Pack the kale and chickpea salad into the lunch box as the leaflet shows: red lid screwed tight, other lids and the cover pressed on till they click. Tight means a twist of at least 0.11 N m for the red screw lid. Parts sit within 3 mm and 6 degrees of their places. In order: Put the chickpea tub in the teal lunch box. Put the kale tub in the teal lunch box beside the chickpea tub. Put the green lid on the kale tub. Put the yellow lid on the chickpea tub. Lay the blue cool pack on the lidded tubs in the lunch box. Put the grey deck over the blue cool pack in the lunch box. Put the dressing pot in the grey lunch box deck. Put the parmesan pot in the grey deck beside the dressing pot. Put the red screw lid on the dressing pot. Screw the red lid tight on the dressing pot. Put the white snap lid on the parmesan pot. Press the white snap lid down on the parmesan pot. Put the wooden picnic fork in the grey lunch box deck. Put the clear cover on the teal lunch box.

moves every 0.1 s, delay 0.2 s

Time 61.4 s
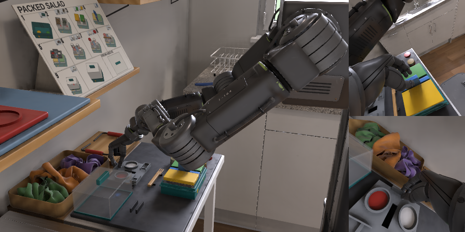C521 R453659544497599484405502532000t512534605i521546606m505546605r492534554l482533549e548593554 L509636521529595492474500403016t513475605i520447605m506446605r492464547l482465543e510584434

R501487499r500500498 L479495453506481499500i500499500r500501505l501501504
R503475498t505531483r500500498l500500498 L478500452506480499500l500500503
R510461496 L479503452506479499500r500500503l500500502
R520452493m501486492r500500498l500500498e520503523 L479503452506479499500m499499500
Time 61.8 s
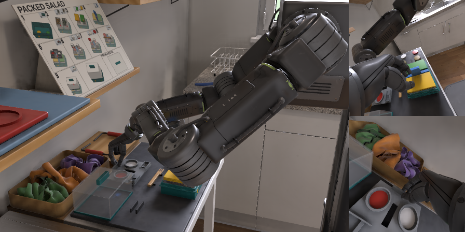C521 R453656544497599485405502532000t512534604i519546606m503546605r492534552l482533547e548593554 L502630506530595505495506400019t512477604i520445605m506445605r492466552l482467547e510582415

R535454489 L479504452506480499500r500500502l500500501
R547462484499499498500 L479504452506480499500l500500501
R555471480r500501498l500501498 L480504454505480499500
R559476479 L481503457505481500500
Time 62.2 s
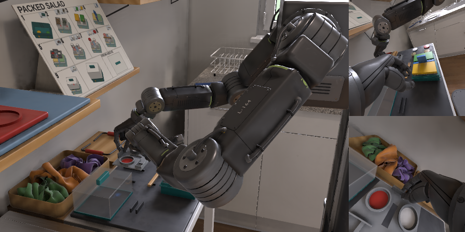C521 R461641541496599485405501532000t512534604i519546606m503546605r492533550l482533545e556594561 L494631490528594519520514403020t512477605i520445605m505444605r492466555l482467549e518580396

R560479479499500498500 L485502466504485500500
R560481479 L490502475503490500500
R558488480499499497500r500501499l500501499 L495501487
R554497482e533503506 L498501495500498500500
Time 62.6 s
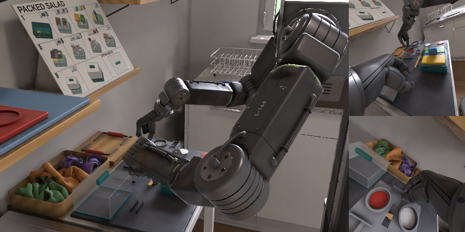C521 R481632534497599484405503532000t512534604i519546606m503546605r492534548l482534543e571598567 L487632476523592531540520411020t512477605i520445605m505444605r492466555l482467549e526577383

R538509487e525502503 L500499500500499500500
R521517493e516502500
R509515497e507502499
R504508499500500499500 L500500500
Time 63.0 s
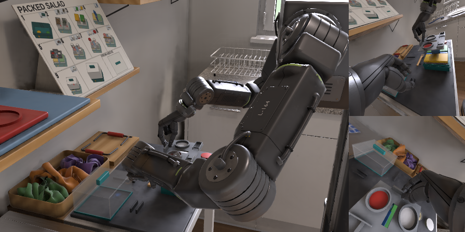C521 R498632528499599484405505531000t512534604i519546606m503546605r492535547l482535542e583600569 L486632474522592532543520412020t512477605i520445605m505444605r492466555l482467549e527576381

hold
hold
hold
hold
Rt504531483r499501500
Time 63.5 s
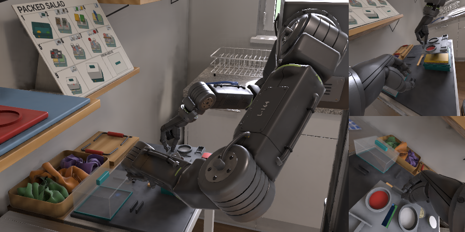C521 R499635528500599484405505531000t512534604i519546606m503546605r492535547l482535542e585600569 L486632474522592532543520412020t512477605i520445605m505444605r492466555l482467549e527577381

R501500501
L502500501
hold
R501499501
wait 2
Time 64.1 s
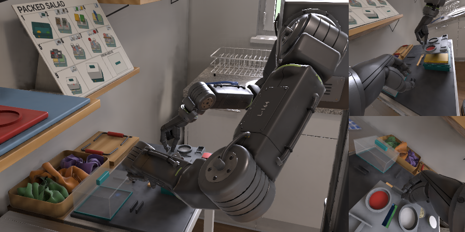C521 R499635528500599484405506531000t512534604i519546606m503546605r491536547l482535542e585600569 L486632474522592532543520412020t512477605i520445605m505444605r492466555l482467549e527577381

hold
R501503499497499502500 L501499500
R502508499495499504500
R502518500496499504500
R502525500
R502526500
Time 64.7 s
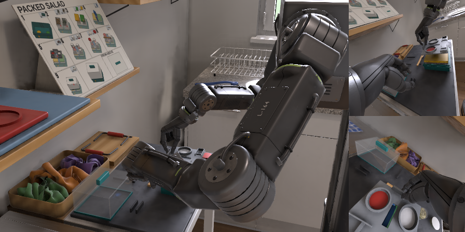C521 R499637528498598480405504530000t511534604i519546606m503546605r491536547l482535542e586600569 L486632474522592532543520412020t512477605i520445605m505444605r492466555l482467549e527577381

R502520500
R502511500
hold
Rt503531483i497482492
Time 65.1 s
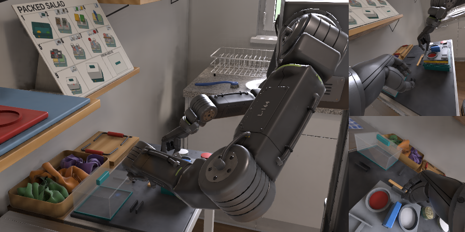C521 R499646528497598479405503530000t511534604i519546606m503546605r491536547l482535542e589601568 L486632474522592532543520412020t512477605i520445605m505444605r492466555l482467549e527577381

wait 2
Rt501517493i499491496m501493497
R501499500t501500500i500500499m500499500
R501498500t500499500i500501500m500501500
R501496500t500499500i500502500m499502500
